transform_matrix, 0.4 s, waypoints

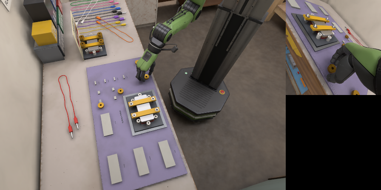R 568 -213 27, 0 0 -100, 99 -17 0, 36, tips 15 21 124, 23 72 125, 6 73 125, -10 40 66. Base. Camera 1007 78 728, -42 -29 -86, -59 81 1
matrix: 0.170 0.985 0.001 0.568 0.985 -0.170 0.001 -0.213 0.002 0.001 -1.000 0.027; gripper: 0.036; thumb: 0.015 0.021 0.124; index: 0.023 0.072 0.125; middle: 0.006 0.073 0.125; ring: -0.010 0.040 0.066
base: 0.000 0.000 0.000

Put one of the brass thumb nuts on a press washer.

matrix: 0.171 0.985 0.001 0.568 0.985 -0.171 0.001 -0.212 0.001 0.001 -1.000 0.027; gripper: 0.024; thumb: 0.015 0.028 0.124; index: 0.023 0.066 0.125; middle: 0.006 0.066 0.125; ring: -0.009 0.040 0.066
